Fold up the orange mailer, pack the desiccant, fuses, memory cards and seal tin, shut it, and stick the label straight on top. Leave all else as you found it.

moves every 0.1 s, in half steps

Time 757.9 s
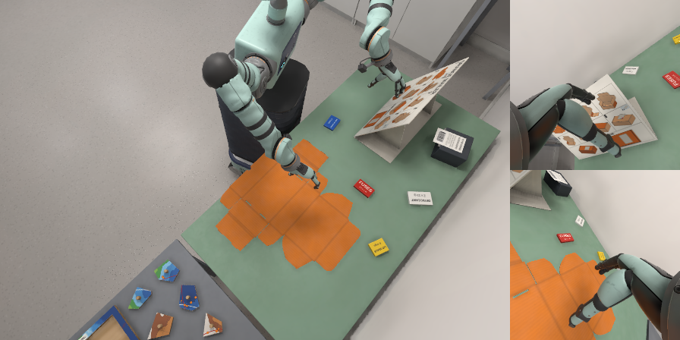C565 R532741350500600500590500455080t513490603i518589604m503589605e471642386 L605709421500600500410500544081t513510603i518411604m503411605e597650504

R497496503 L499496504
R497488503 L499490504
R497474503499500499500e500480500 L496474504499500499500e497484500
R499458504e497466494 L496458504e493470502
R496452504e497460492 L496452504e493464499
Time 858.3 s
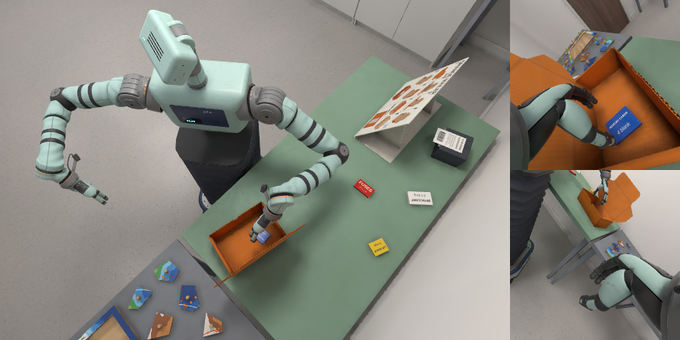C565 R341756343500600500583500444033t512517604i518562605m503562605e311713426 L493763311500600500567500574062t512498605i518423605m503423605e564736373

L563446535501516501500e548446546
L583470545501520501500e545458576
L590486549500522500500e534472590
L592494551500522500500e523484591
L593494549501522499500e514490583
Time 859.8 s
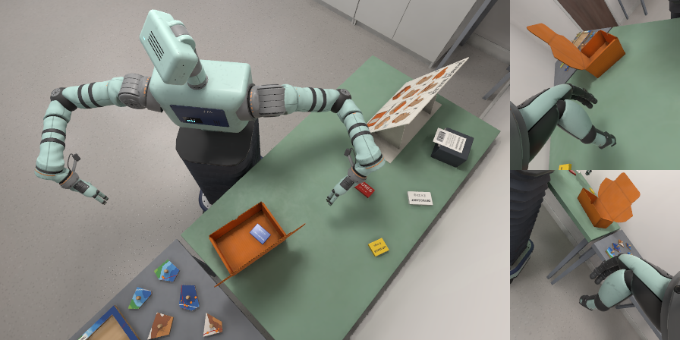C565 R341756343500600500583500444033t512517604i518562605m503562605e311713425 L567760342499600500571501570063t512498605i518423605m503423605e571729426

L599520533501482499500e494504513
L598520535e499500501
L598518535500504497500
L591518534500514497500
L555512523500512497500
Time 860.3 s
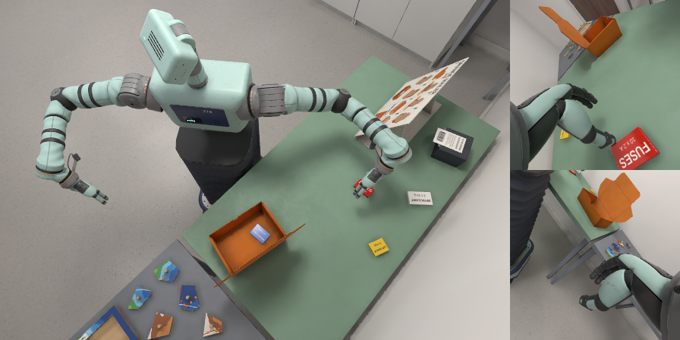C565 R341755343500600500583500444033t512517604i518562605m503562605e311713425 L593766351499600500569501572063t512498605i518423605m503423605e572729425

L519502509
hold
L500496503501500499500
hold
L502504504
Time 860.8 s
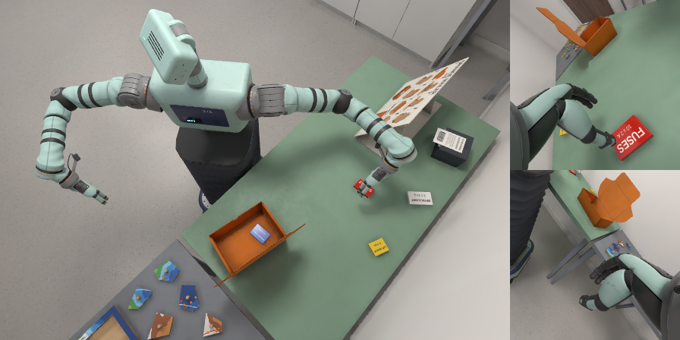C565 R341755343500600500583500444033t512517604i518562605m503562605e311713425 L596766352500600500571500570063t512498605i518423605m503423605e572728424

L515530516
L527556527500502500500
L522556523
L511546512
L503536506
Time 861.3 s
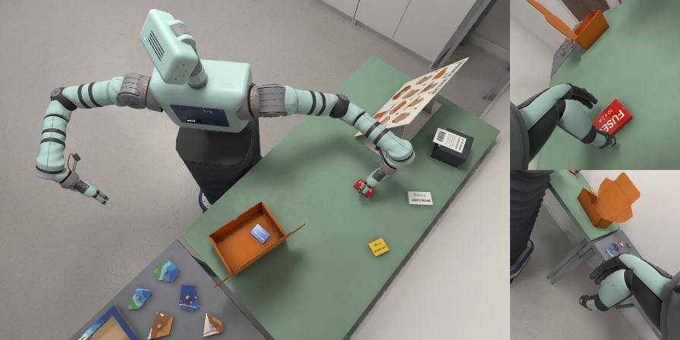C565 R341755343500600500583500444033t512517604i518562605m503562605e311713425 L600779356499600500572500570063t512498605i518423605m503423605e570734422

L500528503
L499516501
hold
hold
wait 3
L500496503
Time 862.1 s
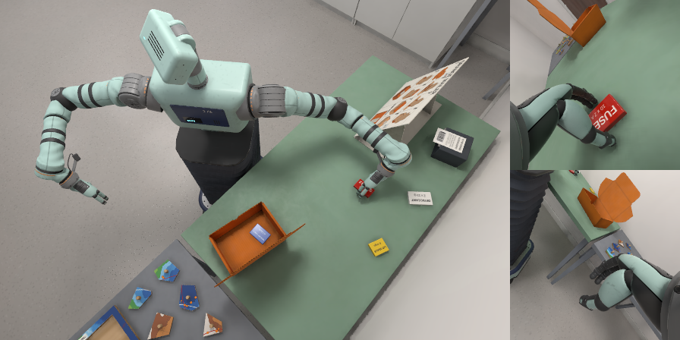C565 R341755343500600500583500444033t512517604i518562605m503562605e311713425 L600783356500600500572500570063t512498605i518423605m503423605e569736422

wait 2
Lt501498500i500504500m500503500
Lt501496500i500506500m500505500
Lm500505500
L501500501t500496500i500506500m500505500
Lt500496500i500506500m500505500
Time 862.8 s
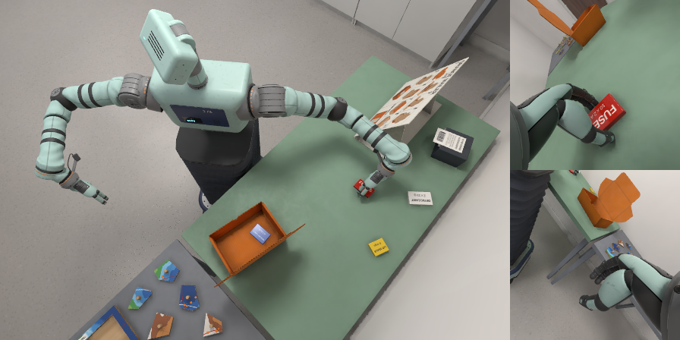C565 R341755343500600500583500444033t512517604i518562605m503562605e311713425 L601784356500600500572500570053t513494605i518429605m503428605e569736421

L499500501t500496500m500505500
L499500501t500496500i500505500m500505500
L500500503t500496500i500505500m500505500
L500500503t500496500i500505500m500505500
Lt500501500i500499500m500505500
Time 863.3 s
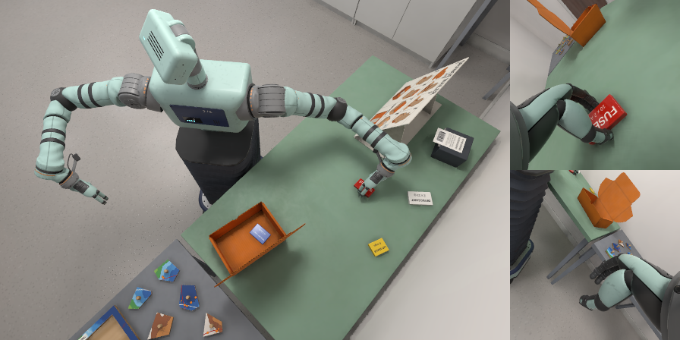C565 R341756343500600500583500444033t512517604i518562605m503562605e311713425 L600784356500600500572500570043t513491605i518436605m503435605e569736421

Li500499500m500505500
Lt500497500i500502500m500501500
Lt501488499i500508499m500502499
L500498503t501480497i500512498m500504499
L499488501t501479497i500512498m500506499
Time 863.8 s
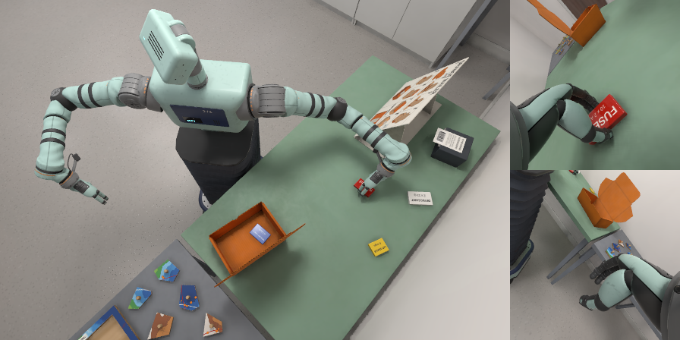C565 R341755343500600500583500444033t512517604i518562605m503562605e311713425 L600784356500600500572500570040t513489605i518437605m503436605e569736422

L486452498t501479496i499514497m500508498
L469418496e509468529
L447414490500498500500e506470532
L431430481501496501500e501478528
L416456473500496503500
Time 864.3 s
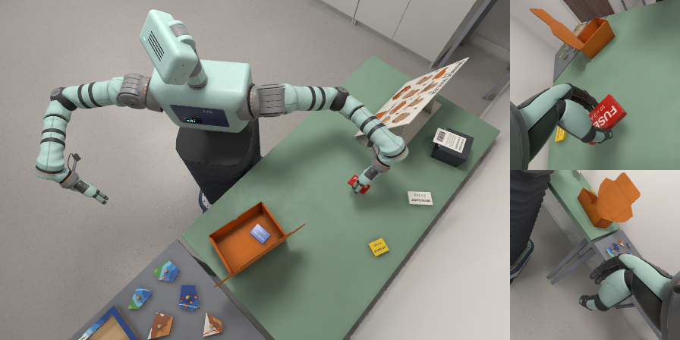C565 R341755343500600500583500444033t512517604i518562605m503562605e311713425 L587766353501600501570499571040t513489604i517437605m503436605e570730429

L408480465499494501500
L403490464499494501500
L403492464500494503500
L402492465500494503500e497516489
L400490464499492501500
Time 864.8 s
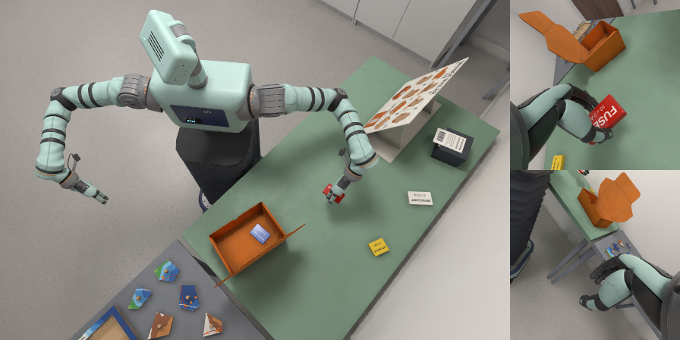C565 R341755343500600500583500444033t512517604i518562605m503562605e311713425 L561764343501600501566498575040t513489604i517437605m503436605e569732429

L402490463497492503500
L403492464497494503500
L403490461e508510453
L403488461499498501500e510508439
L404488460499502501500e511504429
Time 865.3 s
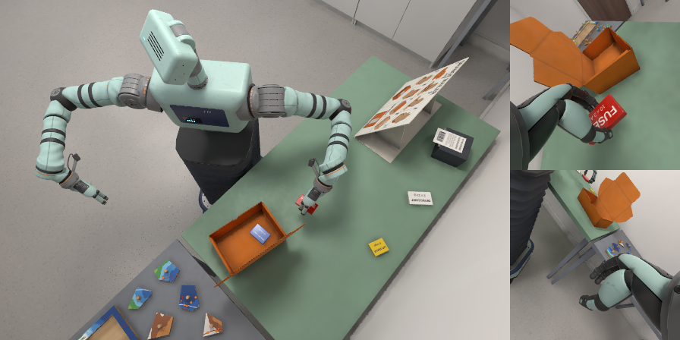C565 R341756343500600500583500444033t512517604i518562605m503562605e311713425 L534762332501600501563499578040t513489604i517437605m503436605e571734418

L404486457499504501500e510502417
L407484454499506501500e507498406
L408482455499510501500e500496398
L408482455499510501500e490498394
L408482452497510503500e479502392
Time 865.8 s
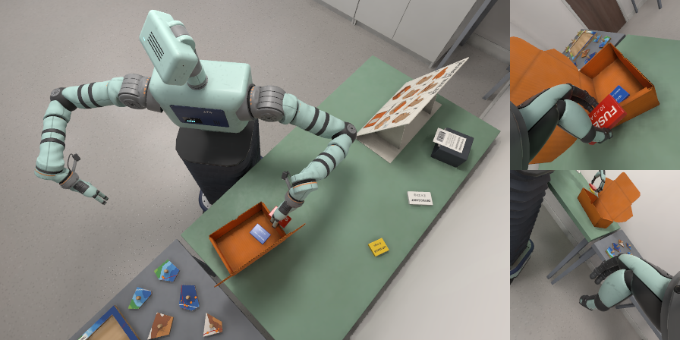C565 R341755343500600500583500444033t512517604i518562605m503562605e311713426 L508759319501600501568498573040t513489604i517437605m503436605e572733391

L408486452497512503500e466510394
L416500456499510501500e457522407
L442536472499506501500e455544454
L471574487
L490584496499502501500
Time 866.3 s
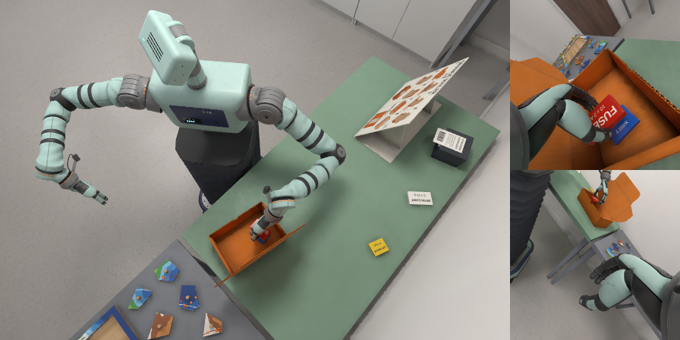C565 R341756343500600500583500444033t512517604i518562605m503562605e311713426 L492769311500600501573499569040t513489604i517437605m503436605e562741374

L499576501
L500556503
L500534503
L501516501
hold
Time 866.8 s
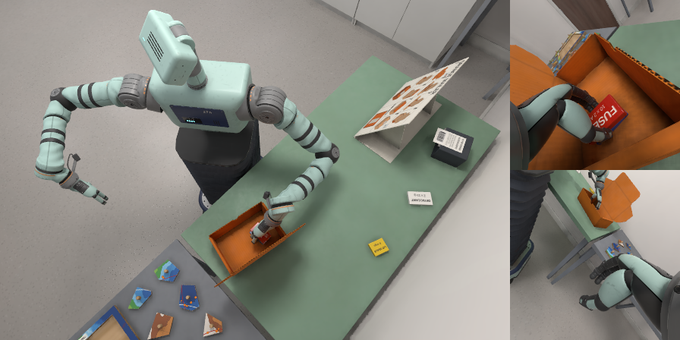C565 R341756343500600500583500444033t512517604i518562605m503562605e311713426 L492781311500600501573499568040t513489604i517437605m503436605e558748379

hold
Lt500480496i500514497
hold
hold
hold
L501498501
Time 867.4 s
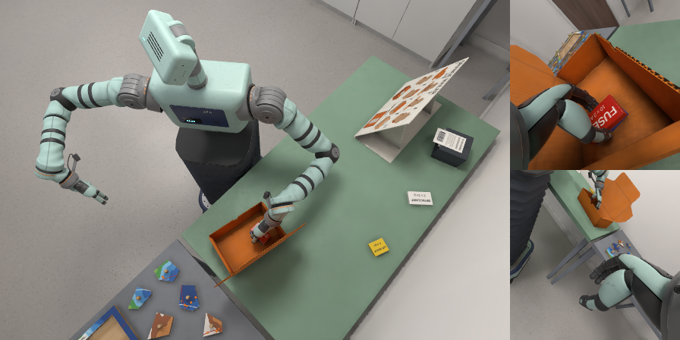C565 R341755343500600500583500444033t512517604i518562605m503562605e311713426 L492781311500600501573499568040t512489604i518437605m503436605e558748379

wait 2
Lt501490499i500507499m500504499
Lt501500500i500501500m500501500
Lt500501500i500499500m500499500
Lt500501500i500498500m500498500
Lt500501500i500497500m500497500
Lt500502500i500497500m500496500
Lt500508500i500489500m500489500
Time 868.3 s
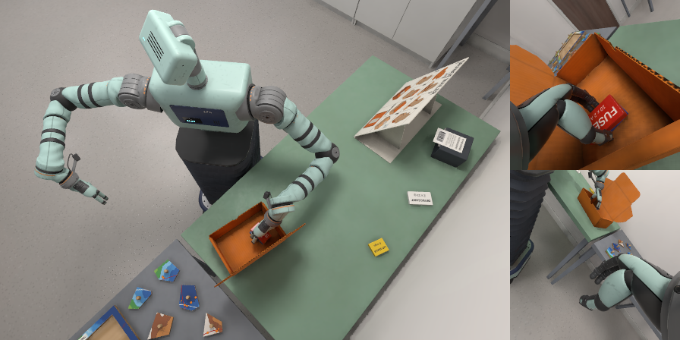C565 R341755343500600500583500444033t512517604i518562605m503562605e311713426 L493781311500600501573499568046t512492604i518434605m503434605e558748379

Lt500506500i500489500m500488500
Li500492500m500493500
Lt501500500
hold
hold
L501452501t500504500i500496500m501497500e508484485
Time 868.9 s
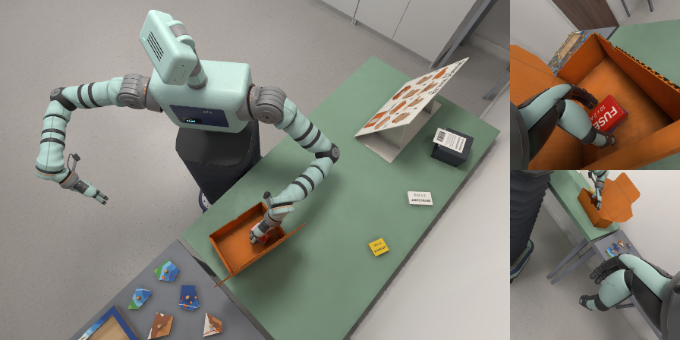C565 R341755343500600500583500444033t512517604i518562605m503562605e311713426 L492781311500600501573499568061t513497604i518424605m503424605e558748379

L501408501
L507396504i500497500
L519404512
L548436527501498501500e541452526
L577470543501496501500e543470571
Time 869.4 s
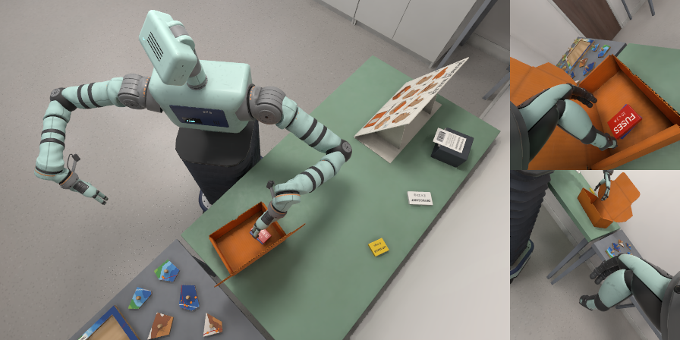C565 R341756343500600500583500444033t512517604i518562605m503562605e311713426 L498758313500600500572500569068t512501604i518420605m504421605e567734376

L589490551500496500500e540478596
L593498552500496500500e528486603
L593502552e517494604
L593504549501494499500e508498599
L596506540501490499500e499500588
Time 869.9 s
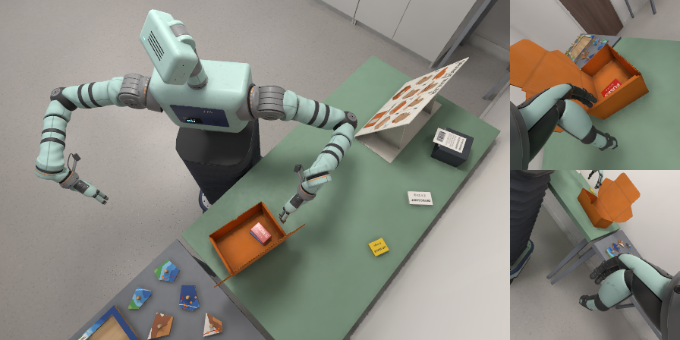C565 R341755343500600500583500444033t512517604i518562605m503562605e311713426 L520757326499600500570501571068t512501604i518420605m504421605e573731404

L601506529501484499500e494500573
L601506510501476499500e494500548
L596508492501468499500e496502526
L587508476501464499500e497502506
L576508466501464499500e500504492
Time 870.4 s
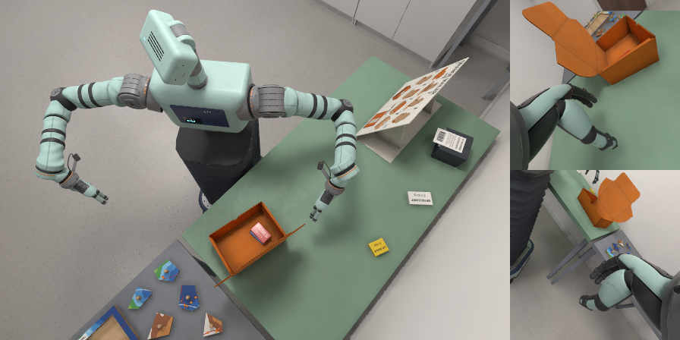C565 R341755343500600500583500444033t512517604i518562605m503562605e311713425 L548759327499600500551500586068t512501604i518420605m504421605e572732416

L573508464500464497500
L570506464500462497500
L569506462499462499500
L569506462499462499500
L570506464500462497500e500506470
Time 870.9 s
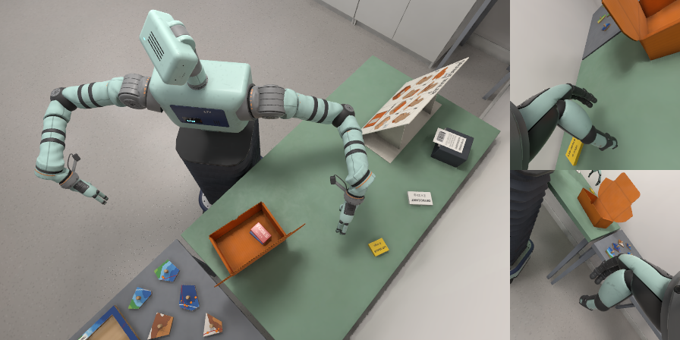C565 R341755343500600500583500444033t512517604i518562605m503562605e311713426 L567761316499600501518499598068t512501604i518420605m504421605e573732410

L572508462500464497500
L573508461499464499500
L576506461499462499500
L580506459498462496500
L584506457498462496500
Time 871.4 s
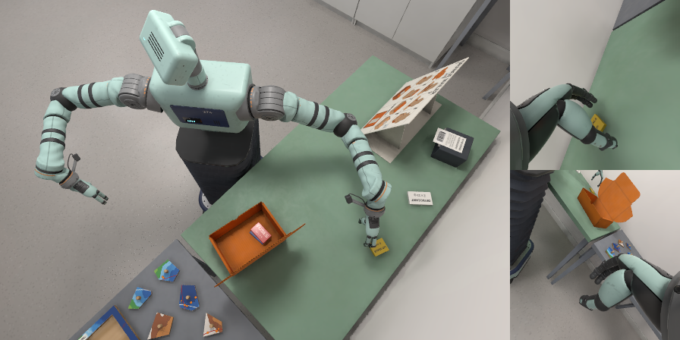C565 R341755343500600500583500444033t512517604i518562605m503562605e311713426 L588764305499600501484499599068t512501604i518420605m504421605e573732399

L590506457499462499500
L587506460499466499500
L554502476500478497500
hold
L503498503
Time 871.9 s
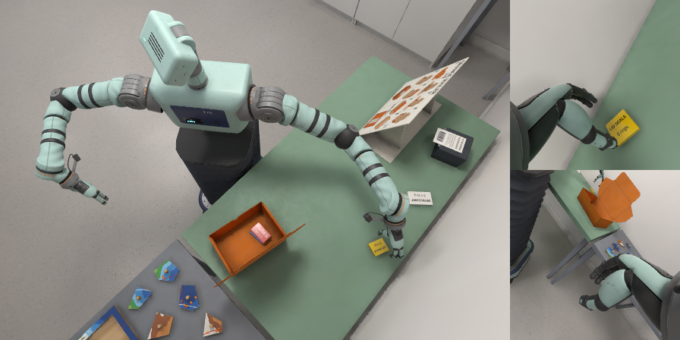C565 R341755343500600500583500444033t512517604i518562605m503562605e311713426 L604765296499600501462499592068t512501604i518420605m504421605e572729387

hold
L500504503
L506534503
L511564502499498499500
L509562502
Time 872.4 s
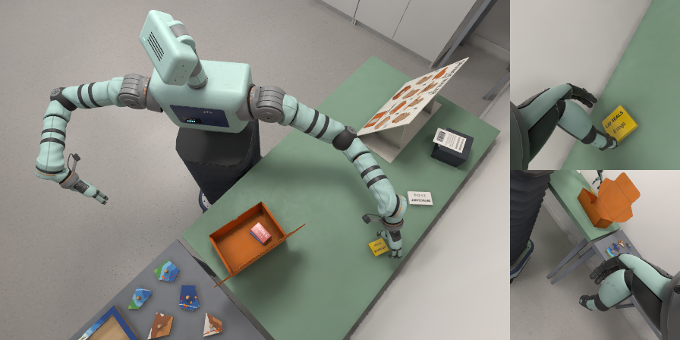C565 R341755343500600500583500444033t512517604i518562605m503562605e311713426 L605773296500600500461500592068t512501604i518420605m504421605e571733386

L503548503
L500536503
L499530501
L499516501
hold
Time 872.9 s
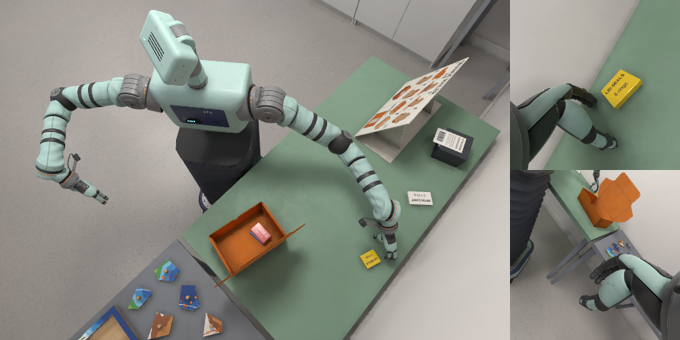C565 R341755343500600500583500444033t512517604i518562605m503562605e311713426 L606783296500600500461500592068t512501604i518420605m504421605e568737385

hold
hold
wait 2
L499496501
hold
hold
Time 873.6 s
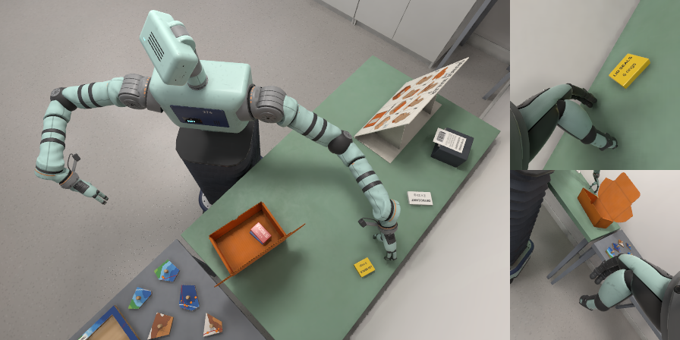C565 R341755343500600500583500444033t512517604i518562605m503562605e311713426 L606783296500600500461500592068t512501604i518420605m504421605e568737385

L500460503e504492501
L500426503
L497416503
L499420501
L500450500
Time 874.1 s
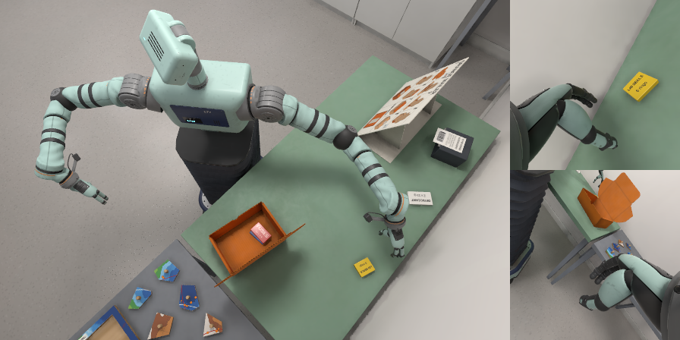C565 R341755343500600500583500444033t512517604i518562605m503562605e311713426 L606766297500600500460500592068t512501604i518420605m504421605e572731387

L499482501
L500496503
hold
L496500496
L470514470500498500500
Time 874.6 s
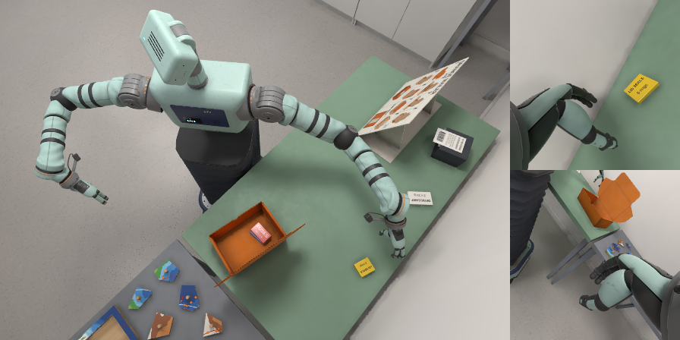C565 R341755343500600500583500444033t512517604i518562605m503562605e311713426 L605765296500600500461500592068t512501604i518420605m504421605e572730386

L445530445500496500500
L434534433500496500500
L433536434500496500500
L451538453
L472540475
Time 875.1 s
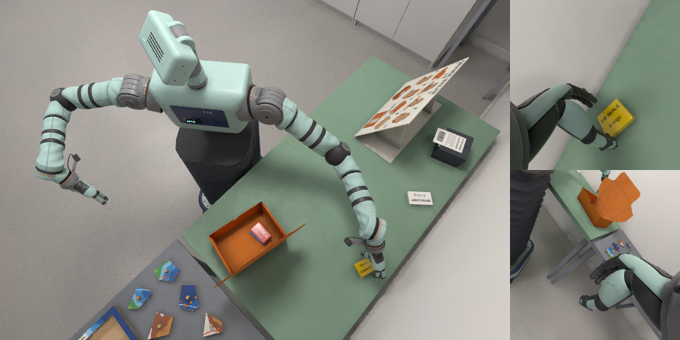C565 R341756343500600500583500444033t512517604i518562605m503562605e311713426 L589777279500600501457499590068t512501604i518420605m504421605e564736373

L487538491
L497534500
L500518500
L501504501
hold
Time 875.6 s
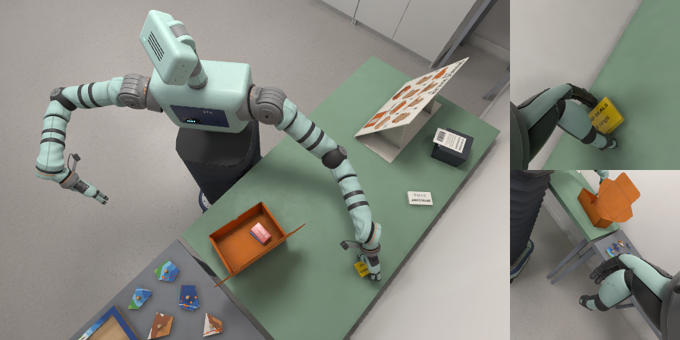C565 R341755343500600500583500444033t512517604i518562605m503562605e311713426 L588783278500600501458500591068t512501604i518420605m504421605e562739371

hold
Lt500497500i500502500m500503500
Lt500495500i500505500m500505500
L499498501t500495500
Lt500495500i500505500m500505500
L499500501t500495500i500505500m500505500
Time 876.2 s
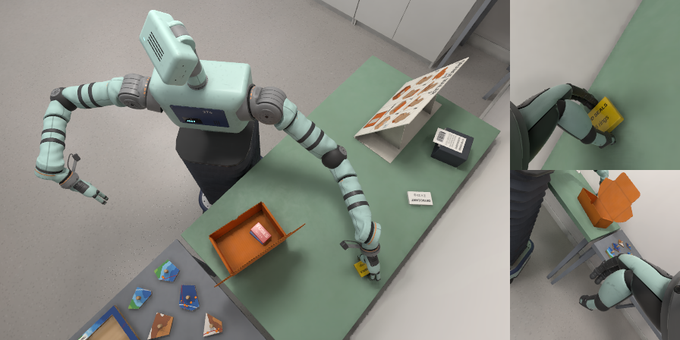C565 R341755343500600500583500444033t512517604i518562605m503562605e311713426 L588784278500600500458500591057t513496604i518426605m504427605e562739371

L500500503t500495500i500505500m500505500
L500500503t500495500i500505500m500505500
L500502503500498500500t500495500i500505500m500505500
Lt500495500i500505500m500505500
Lt500501500i500505500m499500500
Lt500496500i500502500m500501500
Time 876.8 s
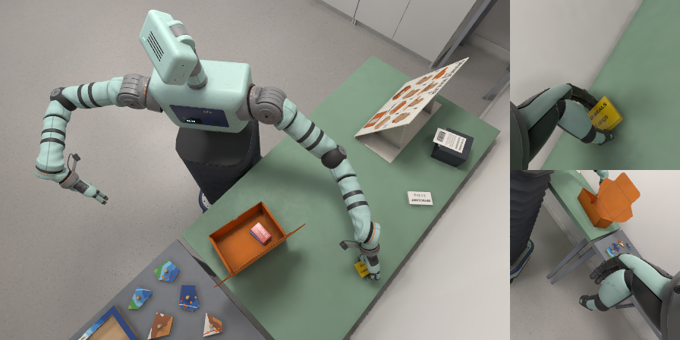C565 R341755343500600500583500444033t512517604i518562605m503562605e311713426 L588784278500600500457500590048t513492604i518431605m504431605e561739371

Lt501488499i500506499m500503499
Lt501480497i500510498m500505499
L501498501t501480497i499512498m500506499
L499488504t501479497i499513499m500508499
L484454518500502500500
L468424536500506500500
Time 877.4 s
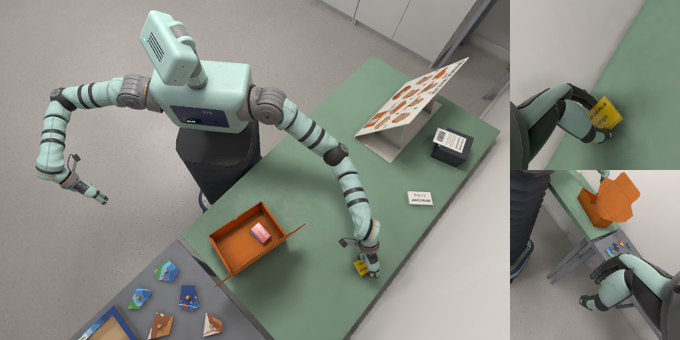C565 R341755343500600500583500444033t512517604i518562605m503562605e311713426 L586778281500600500458500591045t513489604i517432605m504432605e563739374

L456426552500516500500
L449444562500528500500
L449466562501534501500
L454482560501536501500e513498557
L455488559500538503500
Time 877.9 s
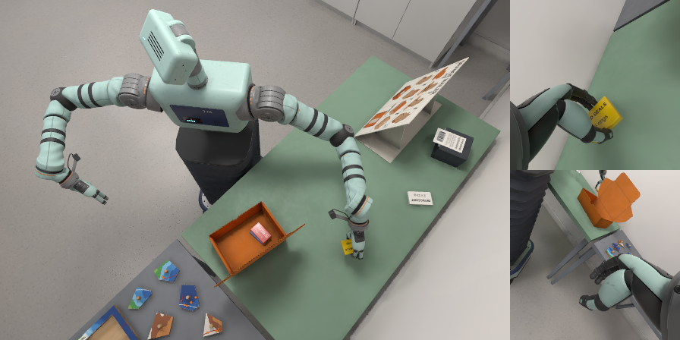C565 R341755343500600500583500444033t512517604i518562605m503562605e311713426 L572767297501600499485501599045t513489605i517432606m503432605e570736391

L456488557501538501500
L455488559501538501500
L455488559501540501500
L455490559503538503500
L455490559503538503500e501498541
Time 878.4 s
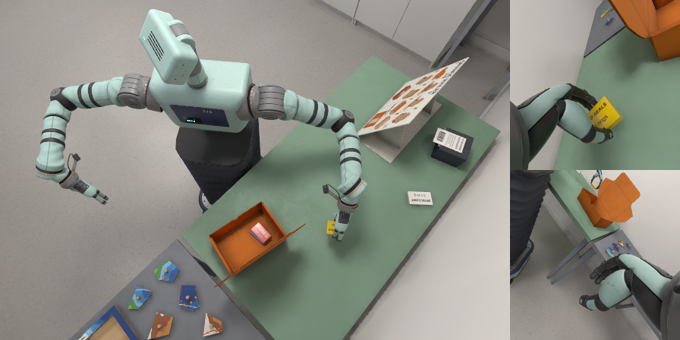C565 R341755343500600500583500444033t512517604i518562605m503562605e311713426 L561765311501600500517500599045t513489605i517432606m503432605e572734405

L455488559501538501500
L453488558501538501500
L451488558501538501500
L449488556501538501500
L436488547500538503500
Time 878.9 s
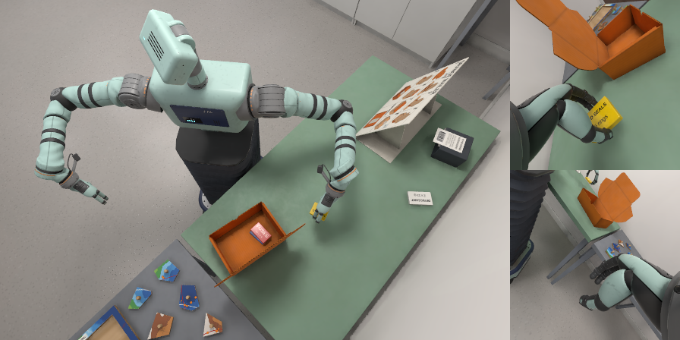C565 R341755343500600500583500444033t512517604i518562605m503562605e311713426 L546762328501600500553500585045t513489605i517432606m503432605e572733416

L418486534500534503500e501498499
L407486505501522501500e505500464
L401488478501510501500e509496433
L402488460e508494413
L404490451500498503500e501498401
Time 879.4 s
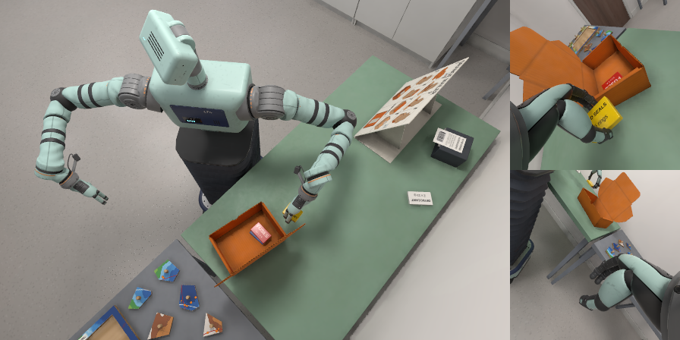C565 R341755343500600500583500444033t512517604i518562605m503562605e311713425 L520760324501600501564499577045t513489605i517432606m503432605e573732404

L405488450499494501500e492500393
L405486450499494501500e479506389
L405488450499496501500e465514390
L405488450499496501500e452520392
L405488450499494501500e441524395
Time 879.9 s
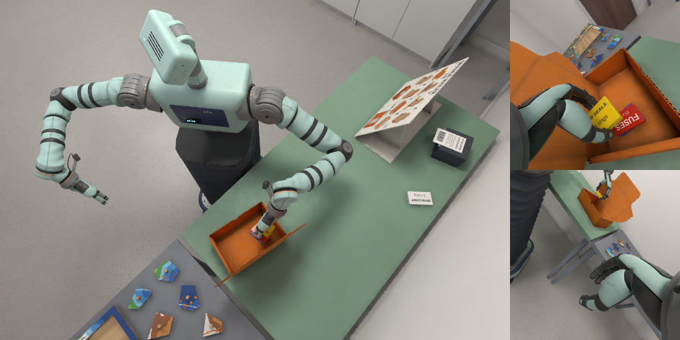C565 R341756343500600500583500444033t512517604i518562605m503562605e311713426 L494758310501600501560499580045t513489605i517432606m503432605e566734374

L405490450497494503500
L405496450497496503500
L415512453499496501500
L445548472
L477582490
